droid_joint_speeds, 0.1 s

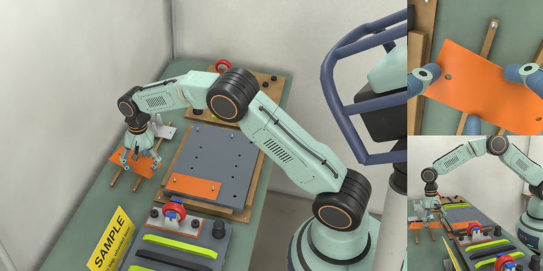R joints 26 40 74 5 58 -1, 527 -261 60, 0 0 -100, 89 -45 0, 75, tips 0 -48 147, 38 20 147, -40 21 147. Torso joints 234. Base. Camera 271 689 1074, 4 -73 -68, -100 -7 1

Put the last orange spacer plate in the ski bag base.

[0.26, -0.20, 0.25, 0.05, -0.03, 1.41, 0.58, 0.000, 0.000, 0.000, 0.000, 0.000, 0.000, 0.000, 0.000, 0.000, 0.000, 0.000, 0.000, 0.00]
